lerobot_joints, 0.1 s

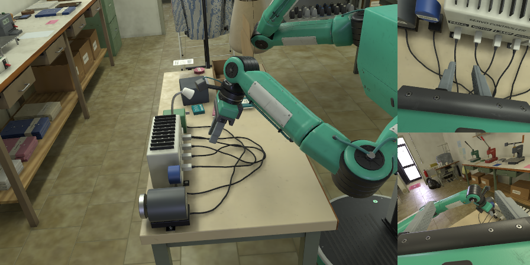R joints 76 38 -24 137 -110 69 42, 440 -78 467, 58 81 -7, 81 -59 -6, 110. L joints 77 27 -62 93 -122 97 50, 704 122 138, 41 -3 -91, -8 -100 0, 31. Torso joints 552. Camera 794 975 683, -5 -85 -53, -99 11 -8
{"right_j1.pos": 76.4, "right_j2.pos": 38.1, "right_j3.pos": -24.3, "right_j4.pos": 136.7, "right_j5.pos": -109.8, "right_j6.pos": 69.3, "right_j7.pos": 42.1, "right_grip.pos": 100, "left_j1.pos": 76.6, "left_j2.pos": 27.4, "left_j3.pos": -62.1, "left_j4.pos": 92.8, "left_j5.pos": -121.9, "left_j6.pos": 97.0, "left_j7.pos": 50.3, "left_grip.pos": 28, "t1.pos": 552.0}

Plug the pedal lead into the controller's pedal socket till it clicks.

{"done": true}
